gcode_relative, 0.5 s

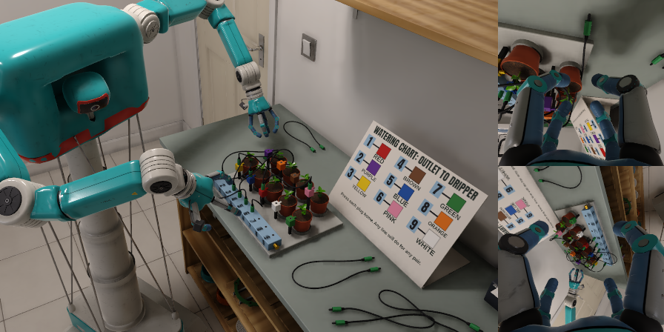R 565 -37 307, 13 63 -76, -99 6 -12, 100, tips 0 -57 124, 57 0 123, 0 57 123, -57 0 123. L 330 520 133, 46 -11 -88, -45 83 -34, 40, tips 0 27 123, 27 0 123, 0 -27 123, -27 0 123. Base. Camera 1094 -652 1003, -47 66 -59, 81 58 0

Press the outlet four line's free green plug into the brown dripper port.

T1 G91 G1 X0.0 Y0.0 Z0.0 A0.0 B0.0 C0.0 S100.7
T2 G91 G1 X-1.3 Y12.2 Z-30.5 A-0.2 B0.0 C-2.0 S39.7
